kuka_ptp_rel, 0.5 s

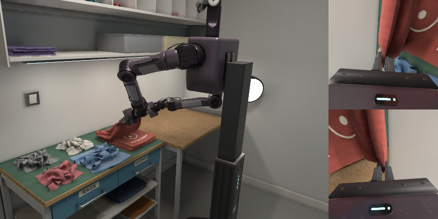R joints 4 7 -25 82 17 -29 -78, 623 -134 976, 84 1 -54, 54 1 84, 7. L joints 76 19 -132 81 -3 -55 42, 620 93 976, 84 1 -54, -54 -1 -84, 7. Torso joints 945. Base. Camera -492 1199 1517, 55 -79 -28, -82 -58 3

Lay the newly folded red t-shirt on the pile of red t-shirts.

R: PTP_REL {A1 -3.85, A2 0.70, A3 -0.91, A4 -0.59, A5 0.88, A6 3.33, A7 0.72}
R: GRIP(5.1)
L: PTP_REL {A1 -4.31, A2 -0.44, A3 -1.27, A4 -0.45, A5 4.63, A6 -2.11, A7 -2.43}
L: GRIP(5.2)
